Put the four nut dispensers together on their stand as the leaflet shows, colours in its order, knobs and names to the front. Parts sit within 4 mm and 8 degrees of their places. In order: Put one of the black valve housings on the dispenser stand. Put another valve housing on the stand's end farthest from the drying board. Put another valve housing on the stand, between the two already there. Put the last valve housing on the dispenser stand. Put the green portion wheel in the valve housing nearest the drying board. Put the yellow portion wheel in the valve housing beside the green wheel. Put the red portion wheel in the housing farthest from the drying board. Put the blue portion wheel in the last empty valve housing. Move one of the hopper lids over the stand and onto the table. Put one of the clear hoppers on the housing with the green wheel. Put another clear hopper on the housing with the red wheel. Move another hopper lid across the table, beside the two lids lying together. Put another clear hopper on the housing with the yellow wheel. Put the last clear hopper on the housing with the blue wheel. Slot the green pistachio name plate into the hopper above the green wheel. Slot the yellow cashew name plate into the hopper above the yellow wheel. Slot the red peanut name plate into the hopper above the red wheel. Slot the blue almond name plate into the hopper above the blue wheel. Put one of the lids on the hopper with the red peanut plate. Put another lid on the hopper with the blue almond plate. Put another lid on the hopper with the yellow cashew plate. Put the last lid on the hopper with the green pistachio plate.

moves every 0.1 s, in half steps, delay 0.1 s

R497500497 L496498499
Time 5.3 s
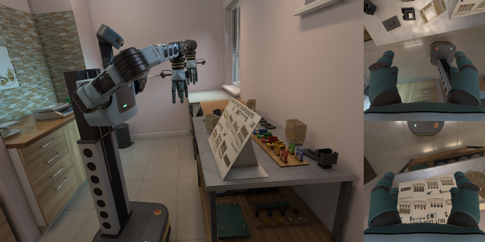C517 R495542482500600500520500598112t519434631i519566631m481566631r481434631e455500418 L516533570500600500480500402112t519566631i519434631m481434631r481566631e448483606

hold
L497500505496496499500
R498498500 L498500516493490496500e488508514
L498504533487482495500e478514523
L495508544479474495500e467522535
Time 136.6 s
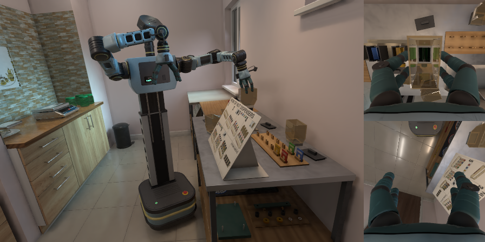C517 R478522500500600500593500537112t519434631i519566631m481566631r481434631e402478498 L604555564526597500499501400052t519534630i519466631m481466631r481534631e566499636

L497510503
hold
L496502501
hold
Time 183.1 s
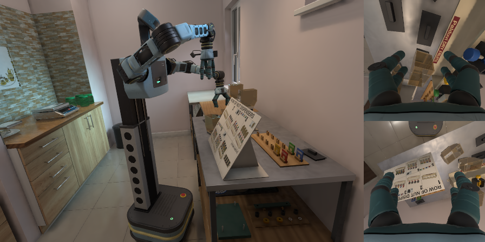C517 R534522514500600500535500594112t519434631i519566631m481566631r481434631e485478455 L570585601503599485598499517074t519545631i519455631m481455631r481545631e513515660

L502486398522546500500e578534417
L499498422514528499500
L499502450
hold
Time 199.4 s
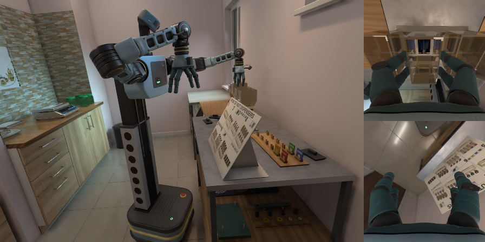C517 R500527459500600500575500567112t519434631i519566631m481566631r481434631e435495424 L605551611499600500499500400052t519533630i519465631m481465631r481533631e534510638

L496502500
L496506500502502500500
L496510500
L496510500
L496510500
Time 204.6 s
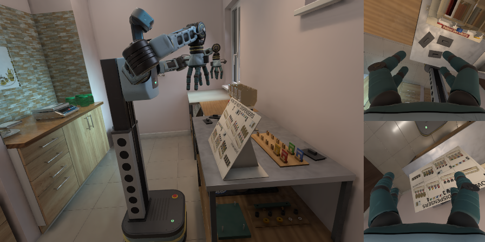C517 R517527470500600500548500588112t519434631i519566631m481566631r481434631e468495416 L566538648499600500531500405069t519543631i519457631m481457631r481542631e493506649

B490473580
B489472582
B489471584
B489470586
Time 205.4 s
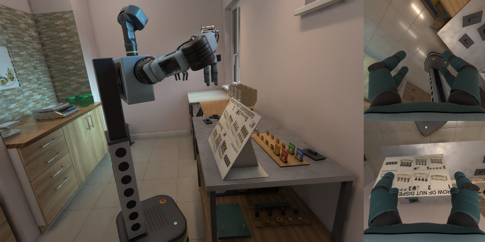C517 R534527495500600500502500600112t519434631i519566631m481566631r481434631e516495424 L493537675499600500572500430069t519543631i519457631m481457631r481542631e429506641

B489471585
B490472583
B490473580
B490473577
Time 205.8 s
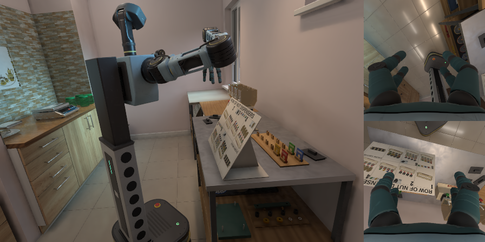C517 R537527510500600500477500597112t519434631i519566631m481566631r481434631e537495437 L453537674499600500587500451069t519543631i519457631m481457631r481542631e399506626

L499500498 B490475574
B491476569
B491478564
B492480559
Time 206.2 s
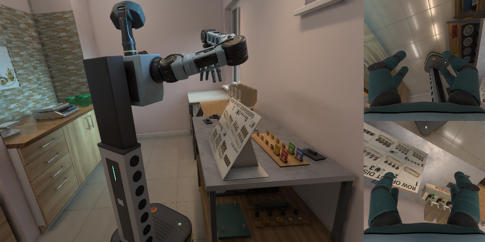C517 R537527523500600500456500590112t519434631i519566631m481566631r481434631e553495452 L420537666499600499596500470069t519543631i519457631m481457631r481542631e377506607

B493482554
B494484548
B494486541
B495488535
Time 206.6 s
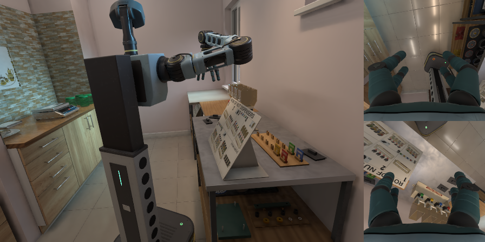C517 R536527533500600500442500582112t519434631i519566631m481566631r481434631e562495465 L396538655500600499599500486069t519543631i519457631m481457631r481542631e364506590

B496490528
B497493521
B498496514
B499498507
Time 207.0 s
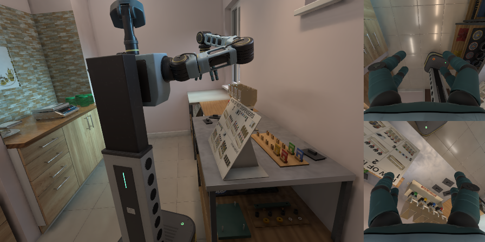C517 R534527538500600500436500576112t519434631i519566631m481566631r481434631e567495473 L385537647500600499600500495069t519543631i519457631m481457631r481542631e358506580

hold
hold
hold
hold
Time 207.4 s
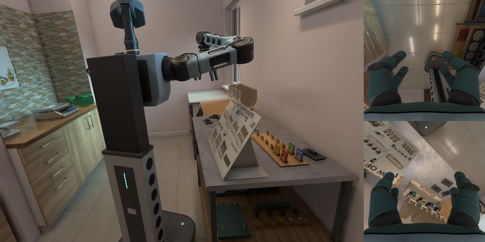C517 R534527539500600500435500576112t519434631i519566631m481566631r481434631e567495474 L383538646500600499600500496069t519543631i519457631m481457631r481542631e357506578

E491500
E470499
E440498
E408497
E380496
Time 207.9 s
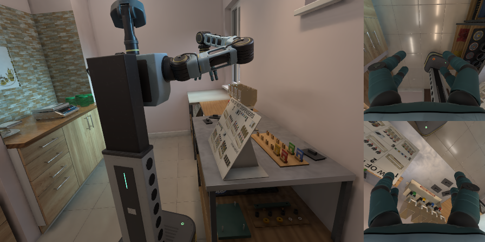C517 R534527539500600500435500576112t519434631i519566631m481566631r481434631e567495474 L383538646500600499600500496069t519543631i519457631m481457631r481542631e357506578

E357495
E343494
E337494
E341494
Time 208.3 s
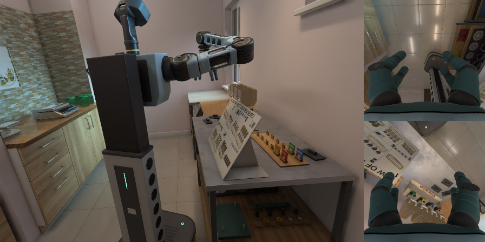C517 R534527539500600500435500576112t519434631i519566631m481566631r481434631e567495474 L383538646500600499600500496069t519543631i519457631m481457631r481542631e357506578

E354495
E376496
E405497
E440498
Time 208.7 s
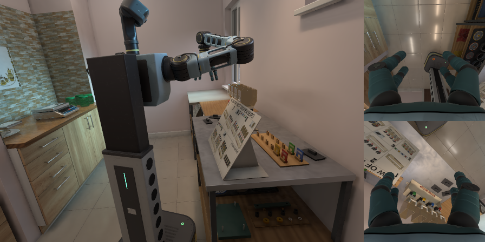C517 R534527539500600500435500576112t519434631i519566631m481566631r481434631e567495474 L383538646500600499600500496069t519543631i519457631m481457631r481542631e357506578

hold
hold
hold
hold
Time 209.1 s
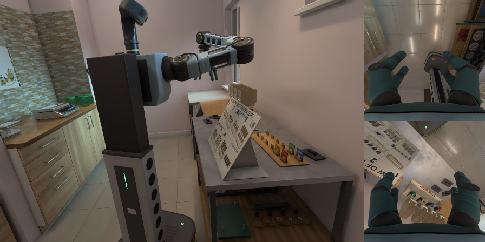C517 R534527539500600500435500576112t519434631i519566631m481566631r481434631e567495474 L383538646500600499600500496069t519543631i519457631m481457631r481542631e357506578

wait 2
R509500491500504500500t500502500i500498500m500498500r500502500
R525502481500510500500t500512500i500488500m500488500r500512500
R550508465500520500500
R572514450500532500500t500511500i500489500m500489500r500511500
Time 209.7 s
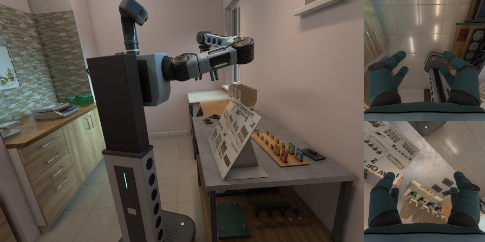C517 R535527538500600500436500577109t519438631i519563631m481563631r481437632e567495473 L383538647500600499600500496069t519543631i519457631m481457631r481542631e357506578

R592524439498542498500t500511499i500490499m500490499r500510499
R603532432498550498500t500511500i500489500m500489500r500511500
R607540429498556498500t500511500i500489500m500489500r500511500
R607544429498560498500t500512500i500488500m500488500r500512500
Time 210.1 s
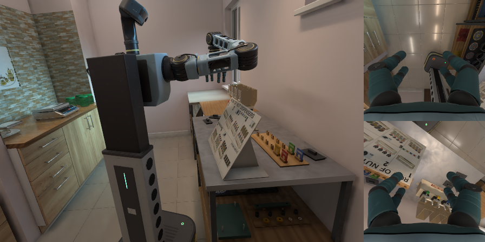C517 R548531530500600500453500588080t519453631i519549631m481549631r481451631e567502460 L383538646500600499600500496069t519543631i519457631m481457631r481542631e357506578

R605546429496562497500t500512500i500489500m500489500r500511500
R603546430496564497500t500512500i500489500m500489500r500511500
R601548430496566497500t500512500i500488500m500488500r500512500e474532446
R599550432498568498500t500512500i500488500m500488500r500512500e474534454
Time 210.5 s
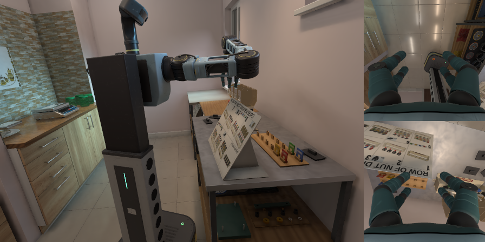C517 R566538519500600499486501599053t519467631i519536631m481536631r481464631e563509447 L383538646500600499600500496069t519543631i519457631m481457631r481542631e357506578

R595554431498570498500t500512500i500488500m500488500r500512500e474528456
R591556430498570500500t500506500i500487500m500487500r500513500e477522464
R587560430496570499500t500505500i500494500m500494500r500506500
R583562431496570499500i500494500m500494500r500506500
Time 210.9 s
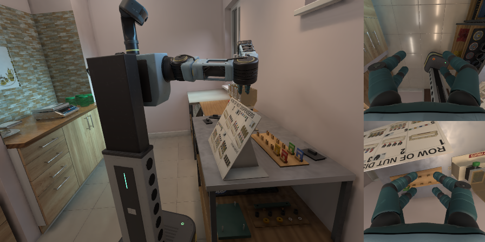C517 R582547508499600498524502597026t519481631i519523632m481523632r481477632e558514439 L383537646500600499600500496069t519543631i519457631m481457631r481542631e357506578

R579566431496572497500t500506499i500494498m500494498r500506498
R575570430498572498500t500501499i500498499m500498499r500502499
R573574430498572498500t500499500i500499500m500499500r500501500
R569578427498570498500e488512486
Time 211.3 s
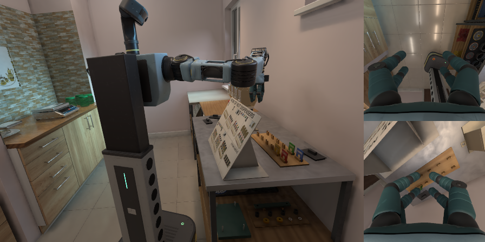C517 R595557497497600497560504580015t519485631i519516631m481516631r481484631e555515435 L383538646500600499600500496069t519543631i519457631m481457631r481542631e358506578

R567582427498570500500t500499501e491510491
R565586427498568500500e493514495
R563588426498566500500
R563588426498564498500
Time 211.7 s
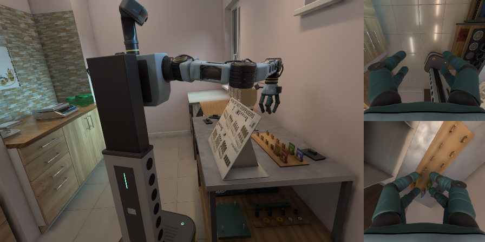C517 R606571485495600498586506550018t519483631i519517631m481517631r481483631e554517433 L383537646499600499600500496069t519543631i519457631m481457631r481542631e358506578

R564590424500562498500
R564590422500558498500
R562588424500548498500
R559580430498536498500
